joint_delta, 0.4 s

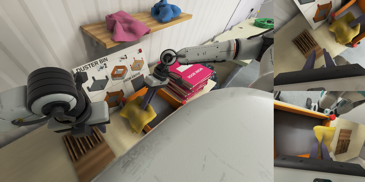R joints 94 83 -113 117 -74 60 -155, 352 -288 106, 0 44 -90, 0 90 44, 11. L joints 82 8 -82 113 -104 97 74, 344 -45 188, 15 -8 -99, -47 -88 0, 34. Torso joints 358. Base. Head -40 48. Camera 130 -50 575, 51 -43 -74, -64 -77 0

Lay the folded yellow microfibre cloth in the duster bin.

R476513495459477504453497 B500500500 E501500
